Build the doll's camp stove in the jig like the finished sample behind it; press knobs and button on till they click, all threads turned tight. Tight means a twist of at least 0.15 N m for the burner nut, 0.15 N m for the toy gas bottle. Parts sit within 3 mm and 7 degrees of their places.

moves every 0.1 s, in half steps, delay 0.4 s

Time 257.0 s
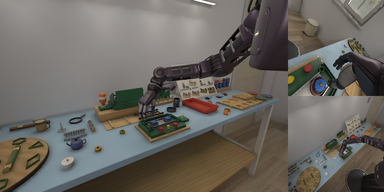C517 R503568397500600500429500429036t512514605i520564605m505563605r492534555l482533550e583512405

R395500438
R396500440
R399498441
R402496441
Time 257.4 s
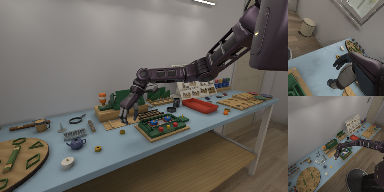C517 R483568386500600500429500429036t512514605i520564605m505563605r492534555l482533550e565516400

R417492450
R438488462
R464488476500502500500
hold
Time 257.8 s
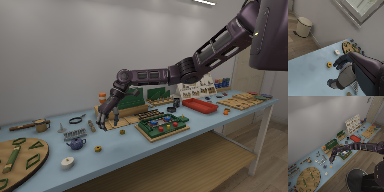C517 R464568375500600500429500429036t512514605i520564605m505563605r492534555l482533550e546516391

R497496495
hold
hold
hold
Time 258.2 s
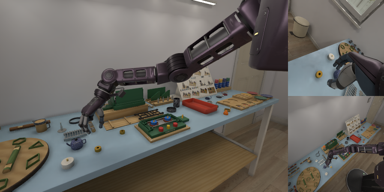C517 R453567368501600500429500430036t512514605i520564605m505563605r492534555l482533550e533513383

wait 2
R505506497
R511512495
R511528495
R509538496
R507540495
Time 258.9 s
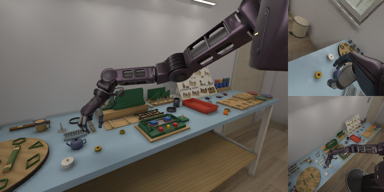C517 R453566369500600500429500430036t512514605i520564605m505563605r492534555l482533550e532513382

R502530496
hold
R501506497
hold
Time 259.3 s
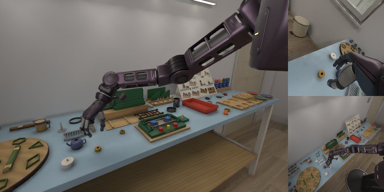C517 R454571368500600500429500430036t512514605i520564605m505563605r492534555l482533550e534514381

hold
hold
hold
hold
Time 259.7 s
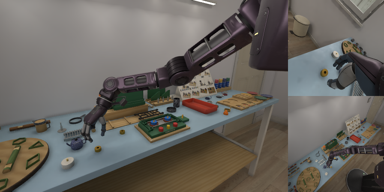C517 R455575368500600500429500430036t512514605i520564605m505563605r492534555l482533550e533515380

R503504493
R503512491
R506524484
R506532481
R506536484
R502534489
R501526494
R501518497
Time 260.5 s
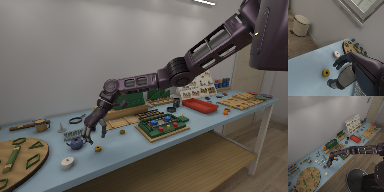C517 R455577367500600500429500430036t512514605i520564605m505563605r492534555l482533550e533516379

R501508497
hold
hold
Rt500505500i500496500m501496500
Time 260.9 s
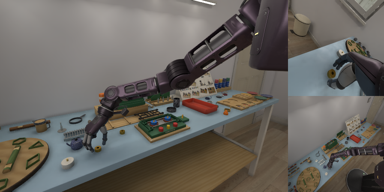C517 R456584365500600500429500430036t512514605i520564605m505563605r492534555l482533550e532518375

hold
Rt500505500i500496500m500496500
Rt500505500i500496500m500496500
Rt500504500i500496500m500496500
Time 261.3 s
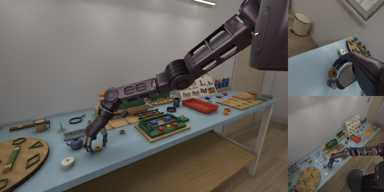C517 R456585365500600500429500430036t512515605i520564605m505563605r492534555l482533550e532518374

Rt500505500i500496500m500496500
Rt500505500i500496500m500496500
Ri500496500m500496500
Rt500501499i500501500m499500500
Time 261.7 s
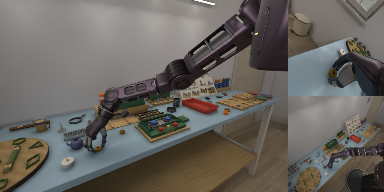C517 R456585365500600500429500430023t512521605i520558605m505557605r492534555l482533550e532518374

Rt501509497i499497499m500497498r500500499l500500499
Rt502518494i499494498m500493497r500500497l500500498
Rt502523492i499489497m500489496l501500498
Rt502521493l501500498
Rr500500498l501501498
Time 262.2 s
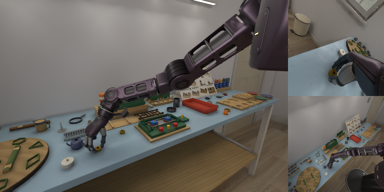C517 R456585365500600500429500430020t512523605i520556605m505555605r492534555l482533550e532518374

Rm499490496r500500498l500500498
Rr500500498l500500498
Rr500500498l500500498
hold
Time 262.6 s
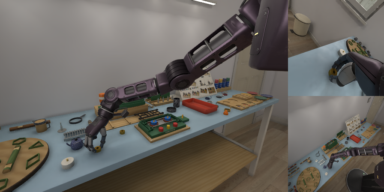C517 R456585365500600500429500430016t513526604i520555605m506554605r492534553l483533548e532518374

R502496499r500500498l500501498
R502488499
R502472499
R501450497r499501499l500501499
R503434501e521490541
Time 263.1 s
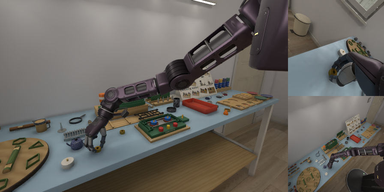C517 R456585365500600500429500430016t513526604i520555605m505554605r492534550l482533545e532518374

R509424503500498500500
R527432515500492500500
R553452532500484500500r500501499
R577476549500478500500
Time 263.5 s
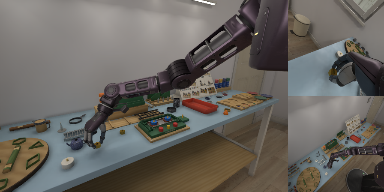C517 R456579365500600500429500430016t513526604i520555605m505554605r492534548l482535543e534518377

R594490560500476500500
R600498565500474500500
R603500566500472500500t501520493i498489496
R603500566499472498500e573476554
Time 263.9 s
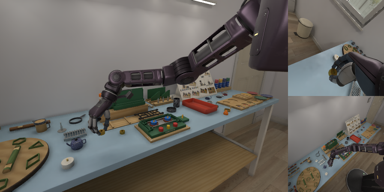C517 R462568369500600500433500426016t513526604i520555605m505554605r491535547l482535543e540516387

R600500565499472498500e570462556
R602502568499472498500e568454553
R601504567500472500500e564456544
R598506562500474500500e558460535
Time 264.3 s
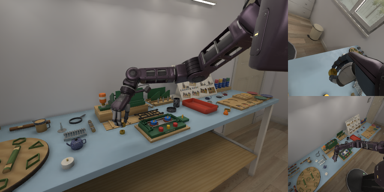C517 R481567382499600500447500415016t512526604i520555605m505554605r491536547l482535543e554516396

R589512556502476499500e546462529
R569514545502482499500e532470522
R545516530502488499500e516480513
R521514513499494498500e503492505
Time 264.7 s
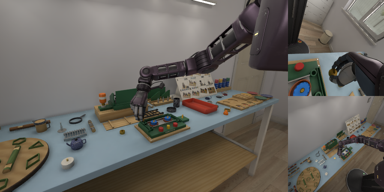C517 R502568396499600500465500406016t512526604i520555605m505554605r491536547l482535543e570507408

hold
hold
hold
R501498497
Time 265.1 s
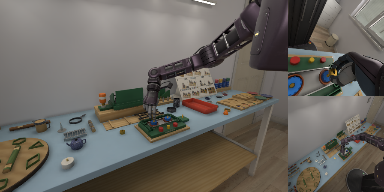C517 R512570402500600500473500404016t512526604i520555605m505554605r491536547l482535543e575503411

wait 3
R500500500
R500502500
R500508500
R500512500
R500512500t503520493
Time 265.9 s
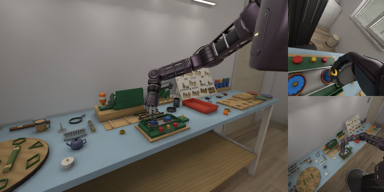C517 R512571403500600500474500404016t512526604i520555605m505554605r491536547l482535543e574503411

R499508498
hold
hold
R501502497503546501500
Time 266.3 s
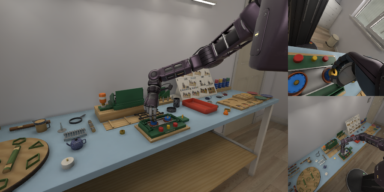C517 R512573403500600500474500404016t512526604i520555605m505554605r491536547l482535543e574503410

R501502497502592499500
R502500499500618500500
R502502499500614500500
R502502499501606502500
